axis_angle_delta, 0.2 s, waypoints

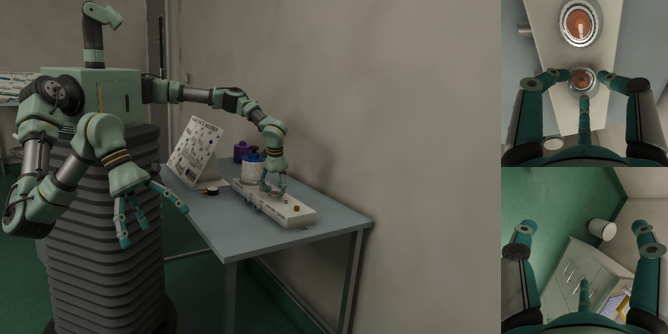R 504 -350 189, 53 0 -85, 70 -56 44, 142, tips 0 -82 147, 71 41 147, -71 41 147. L 609 282 84, 3 19 -98, 19 96 20, 48, tips 0 30 147, 29 -16 147, -27 -16 147. Base. Camera 951 -920 547, -34 89 -29, 93 37 5

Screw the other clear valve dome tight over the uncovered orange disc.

right position: 0.0 0.0 0.0; thumb: 0.0 0.0 0.0; index: 0.0 0.0 0.0; middle: 0.0 0.0 0.0
left position: 0.0 0.0 0.0; rotation: 0.03 0.19 -0.98 20.3; gripper: 3.1; thumb: 0.0 -0.7 -0.3; index: -1.4 0.8 -0.5; middle: 1.2 0.7 -0.5
base: 0.0 0.0 0.0
